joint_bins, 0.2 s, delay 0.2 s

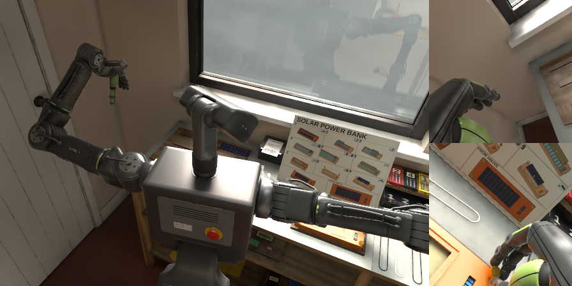R joints 45 114 -89 111 91 -7 3, 280 -548 48, 2 0 -100, 100 -9 2, 5, tips 13 38 123, 23 63 125, 6 53 124, -10 42 56, -22 42 51. L joints 109 83 -66 102 89 -97 18, 401 444 395, 0 0 -100, -100 0 0, 96, tips 15 12 123, 21 -106 124, 4 -106 125, -13 -107 122, -28 -104 102. Torso joints 389. Base. Camera -556 -154 1006, 77 17 -62, 24 -97 3

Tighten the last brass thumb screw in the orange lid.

155 130 112 134 91 112 166 0 128 128 128 128 127 128 128 128 128 128 128 128 128 128 128 128 128 128 128 128 128 128 255 128 128 128 128 128 128 128 128 128 128 128 128 128 128 128 128 128 128 128
